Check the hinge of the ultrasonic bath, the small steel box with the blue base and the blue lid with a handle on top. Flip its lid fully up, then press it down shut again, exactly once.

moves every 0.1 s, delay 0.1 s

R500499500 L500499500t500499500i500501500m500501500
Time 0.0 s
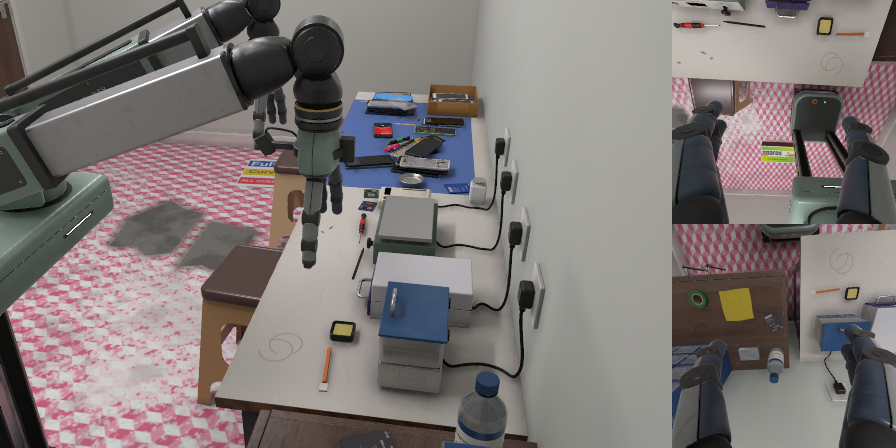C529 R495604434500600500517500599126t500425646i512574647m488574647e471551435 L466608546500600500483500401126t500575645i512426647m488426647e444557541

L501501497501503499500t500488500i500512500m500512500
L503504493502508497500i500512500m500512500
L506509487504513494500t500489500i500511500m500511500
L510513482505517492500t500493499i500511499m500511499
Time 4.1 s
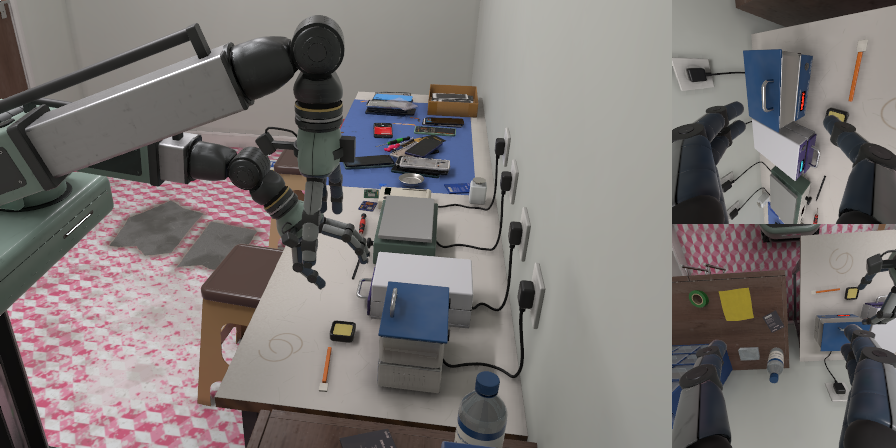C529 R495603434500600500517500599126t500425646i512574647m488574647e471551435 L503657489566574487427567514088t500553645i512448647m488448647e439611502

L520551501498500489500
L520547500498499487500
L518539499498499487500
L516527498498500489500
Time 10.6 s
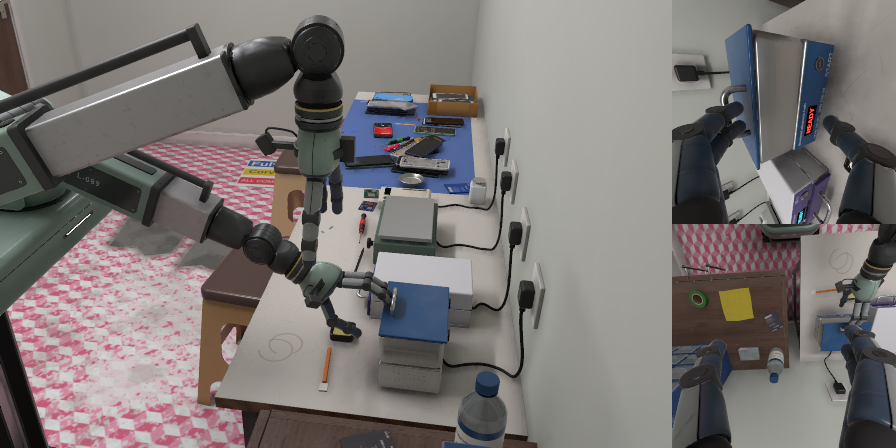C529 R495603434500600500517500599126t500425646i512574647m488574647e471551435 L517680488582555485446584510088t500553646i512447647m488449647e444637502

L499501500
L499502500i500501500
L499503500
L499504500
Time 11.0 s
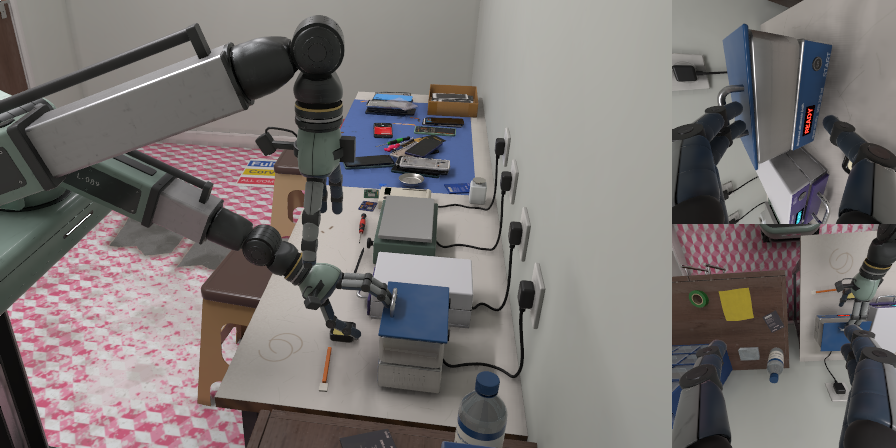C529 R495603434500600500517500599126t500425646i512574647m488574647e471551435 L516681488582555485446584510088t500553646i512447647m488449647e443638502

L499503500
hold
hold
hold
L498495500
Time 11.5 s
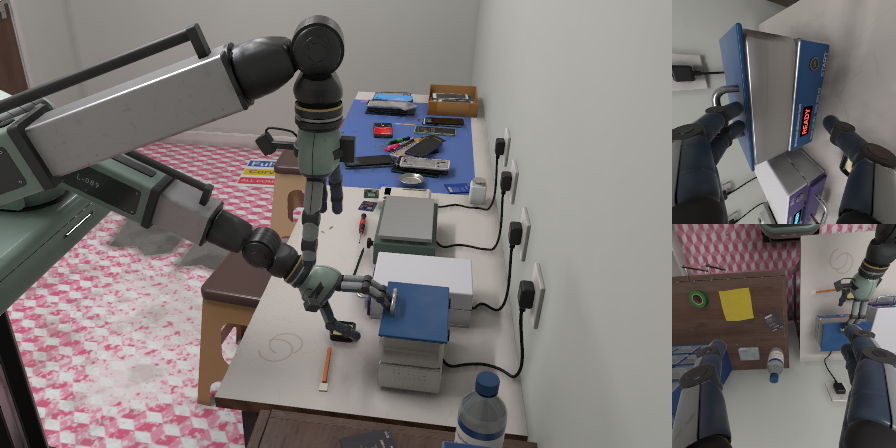C529 R495603434500600500517500599126t500425646i512574647m488574647e471551435 L516682488582555485446584510088t500553646i512448647m488448647e443639502

L496489501500500501500
L490480502501500505500
L485471503501500509500
L479460504502500514500
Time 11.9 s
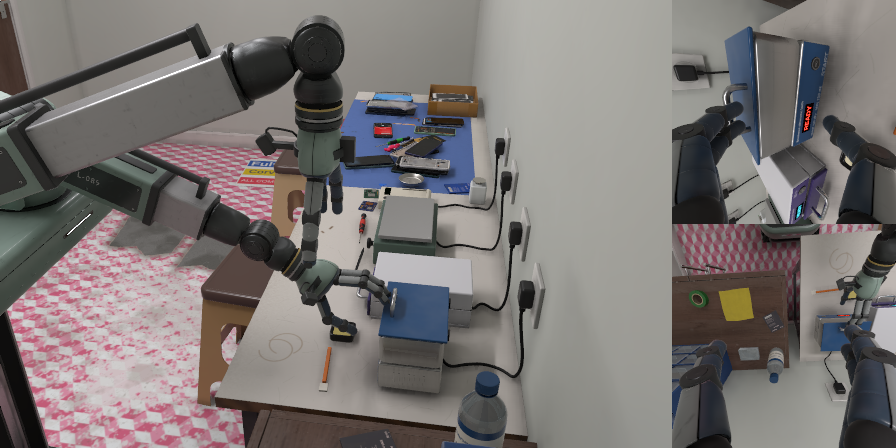C529 R495604434500600500517500599126t500425646i512574647m488574647e471551435 L514678489580558485443582511088t500553646i512448647m488448647e442635502

L476452504503500516500
L474446505503500517500
L474443505503500518500
L476444504503500517500
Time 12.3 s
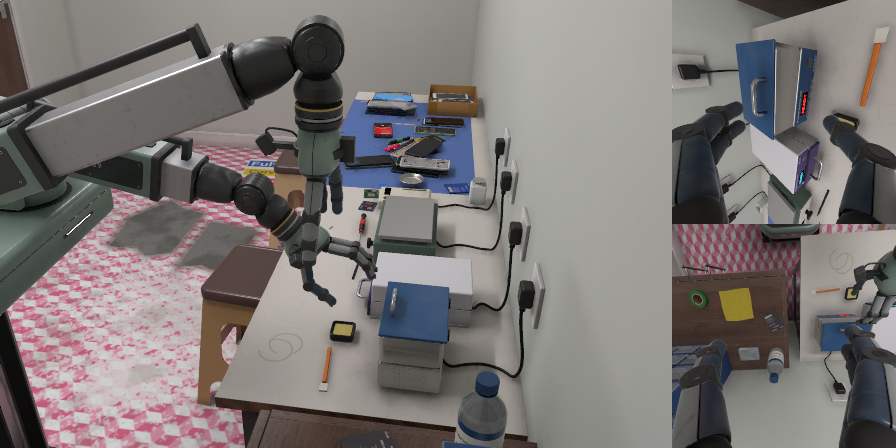C529 R495603434500600500517500599126t500425646i512574647m488574647e471551435 L504659491566574488427567513088t500553646i512448647m488448647e439611503

L479448504503500516500
L483459503503500513500
L488471502502500510500
L494484501
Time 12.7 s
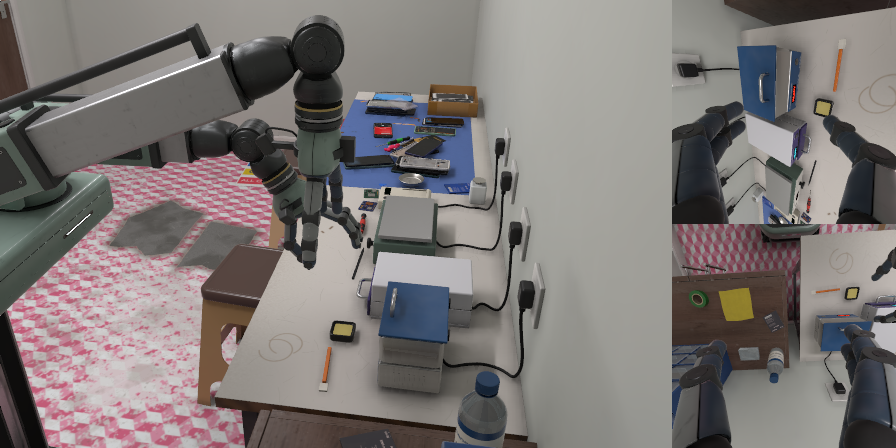C529 R495603434500600500517500599126t500425646i512574647m488574647e471551435 L498645492554584490418555515088t500553646i512448647m488448647e440597503

hold
hold
hold
hold
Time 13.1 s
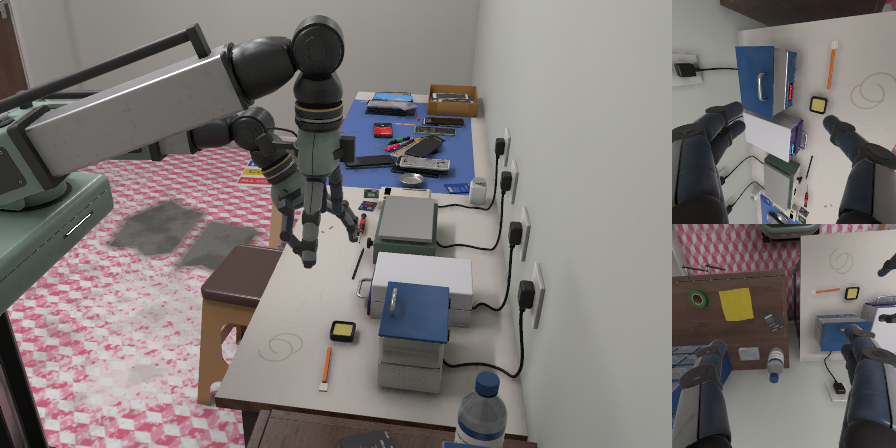C529 R495603434500600500517500599126t500425646i512574647m488574647e471551435 L497643492551586490416552515088t500553646i512448647m488448647e441592503

hold
hold
hold
hold
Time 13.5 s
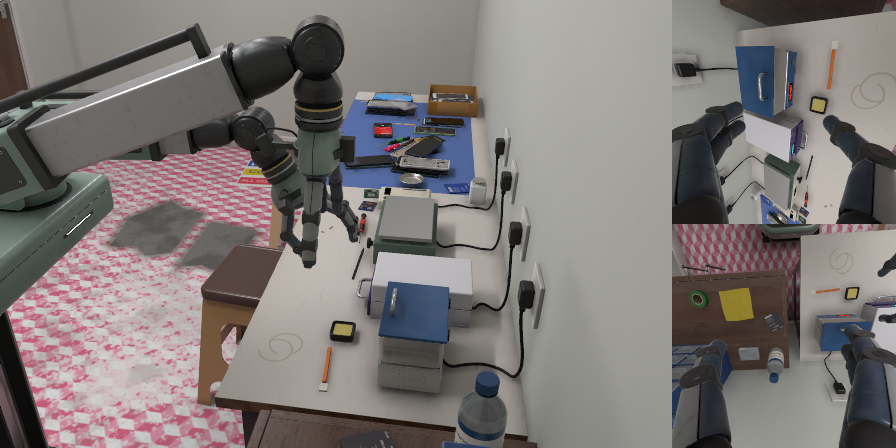C529 R495603434500600500517500599126t500425646i512574647m488574647e471551435 L497643492551585490416552515088t500553646i512448647m488448647e441592503

hold
hold
hold
hold
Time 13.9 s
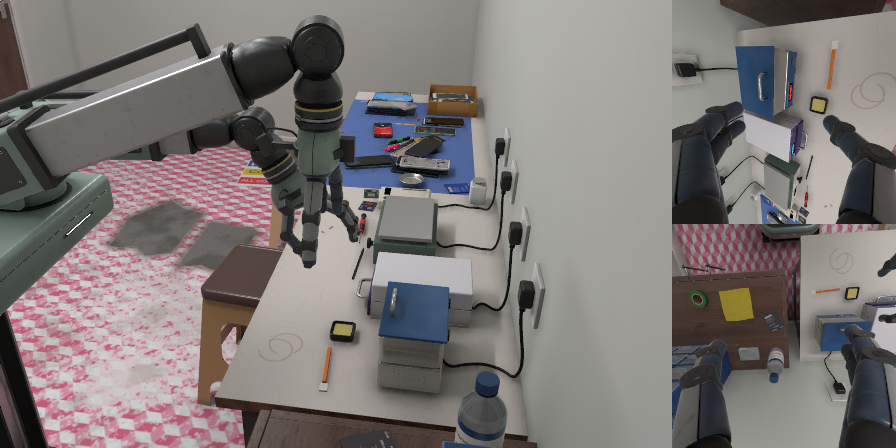C529 R495603434500600500517500599126t500425646i512574647m488574647e471551435 L497643492551585490416552515088t500553646i512448647m488448647e441592503

done
